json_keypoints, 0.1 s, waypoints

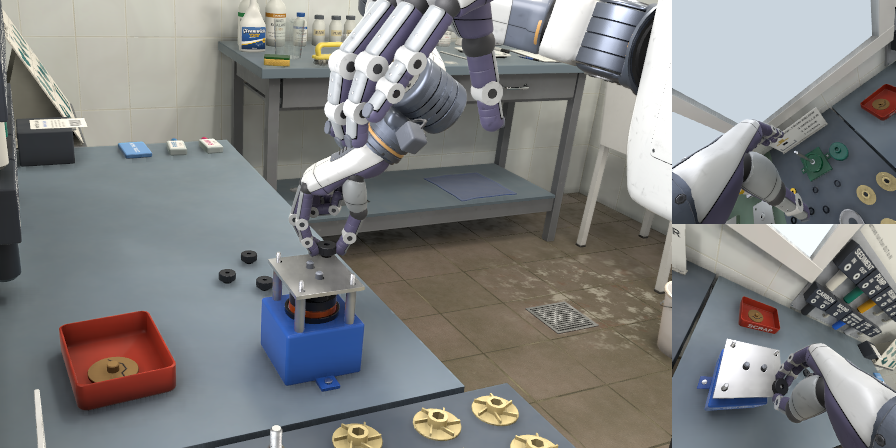R 481 -225 137, 0 1 -100, 89 -46 0, 17, tips 14 32 124, 23 64 125, 6 63 125, -10 40 63, -21 39 57. L 572 116 391, 0 0 -100, -100 0 0, 96, tips 15 12 123, 21 -106 124, 4 -106 125, -13 -107 122, -28 -104 102. Base. Camera 819 528 505, -39 -84 -38, -92 39 6
{"right": {"points": [480.9, -225.2, 257.4, 464.7, -216.3, 137.5, 497.2, -232.9, 137.4], "thumb": [14.3, 31.7, 123.6], "index": [23.5, 63.8, 125.1], "middle": [5.9, 62.7, 124.5], "ring": [-9.7, 40.1, 62.7], "little": [-20.8, 39.1, 56.8]}, "left": {"points": [571.8, 116.2, 510.7, 513.9, 116.1, 390.7, 629.9, 116.2, 390.7], "thumb": [15.1, 12.0, 123.1], "index": [21.1, -105.7, 124.2], "middle": [4.0, -106.2, 125.3], "ring": [-12.5, -106.9, 121.5], "little": [-28.1, -104.4, 102.2]}, "base": [0.0, 0.0, 0.000]}

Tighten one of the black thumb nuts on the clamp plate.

{"right": {"points": [483.0, -224.8, 257.9, 475.2, -216.9, 137.9, 491.1, -232.1, 137.9], "thumb": [17.8, 50.9, 116.7], "index": [21.6, 52.4, 121.4], "middle": [5.9, 54.2, 121.0], "ring": [-9.8, 40.4, 61.4], "little": [-19.8, 39.1, 54.5]}, "left": {"points": [572.5, 116.1, 511.4, 514.5, 116.0, 391.4, 630.5, 116.0, 391.4]}, "base": [0.0, -0.3, 0.000]}
